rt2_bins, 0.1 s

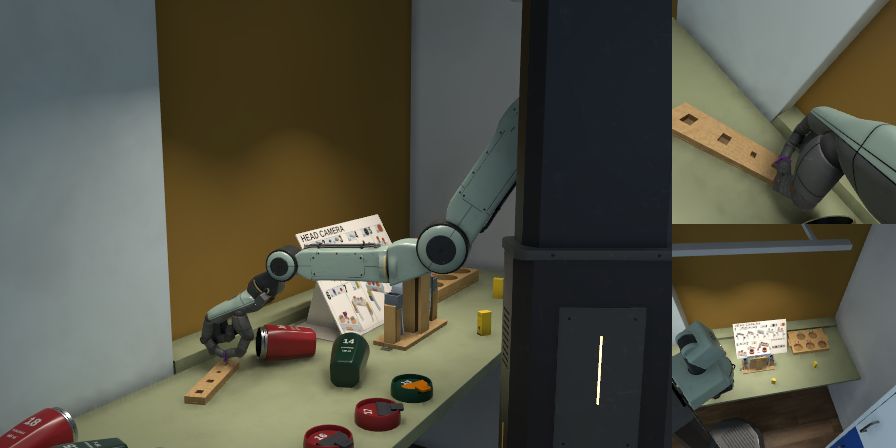R 227 671 810, 2 8 -100, 23 97 8, 0, tips 22 44 128, 25 63 130, 8 53 77, -14 50 68. Base. Camera -1144 350 1327, 99 5 -16, 5 -100 -1

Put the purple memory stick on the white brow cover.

0 128 128 132 128 128 128 254 128 128 128 128 128 128 128 128 128 128 128 128 128 128 128
